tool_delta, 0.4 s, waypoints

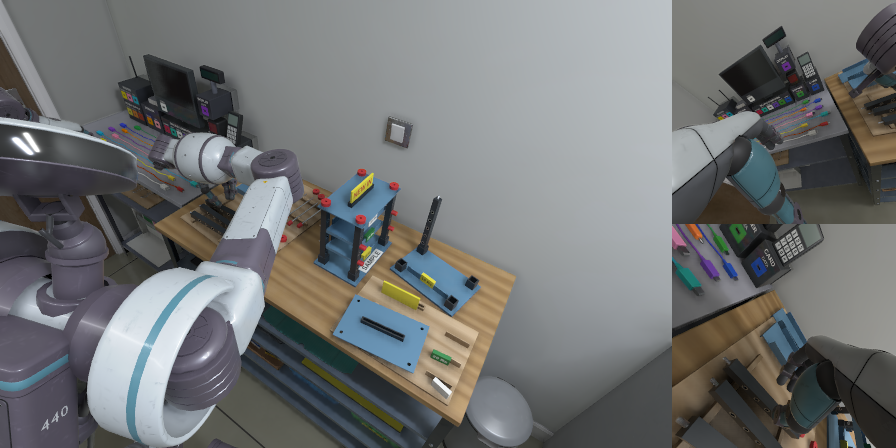R -361 809 1002, 38 88 -28, 54 3 84, 32, tips 21 32 153, 34 84 154, 9 84 154. L -777 649 964, 0 100 -1, -26 -1 -97, 119, tips 21 14 152, 30 -130 154, 6 -130 154. Base. Camera 890, 3 67 74, 100 -5 0

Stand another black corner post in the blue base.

R519503541499500500501t500500500i500500500 L501501499i500500500m500500500 B500500500
